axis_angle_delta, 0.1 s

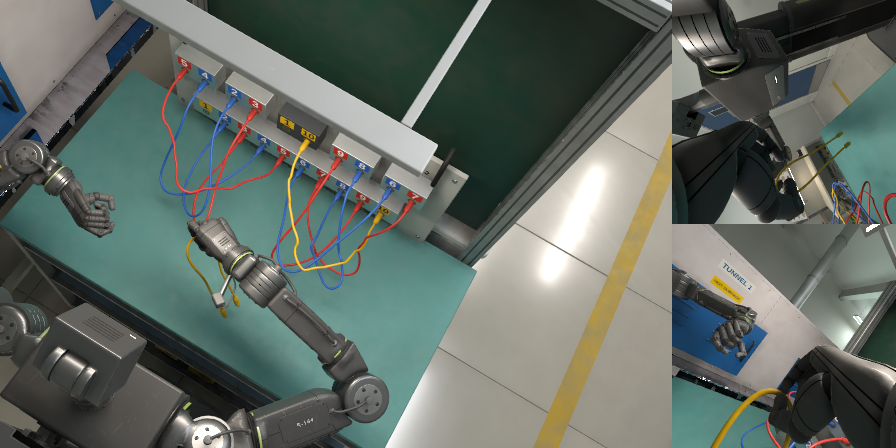R 404 37 343, 10 62 -78, 31 72 61, 0, tips 16 30 90, 16 44 92, 5 38 53, -9 36 47, -18 35 42. L 365 202 305, 52 -75 -41, 82 57 0, 14, tips 14 -21 90, 14 -58 92, 6 -37 63, -8 -34 55, -18 -33 50. Base. Camera 16 -312 1710, 38 8 -92, 49 -86 13

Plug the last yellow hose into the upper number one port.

right position: 1.0 -2.5 5.5; rotation: 0.59 -0.55 0.59 9.3; gripper: 0.0; thumb: 0.1 1.5 -0.9; index: 0.3 -1.4 -1.0; ring: 0.0 0.0 0.0; little: 0.1 -0.1 0.1
left position: 0.0 -2.8 -1.5; gripper: 1.4; thumb: 0.0 0.0 0.0; index: 0.0 0.0 0.0; middle: 0.0 0.0 0.0; ring: 0.0 0.0 0.0; little: 0.0 0.0 0.0
base: 0.0 0.0 0.0
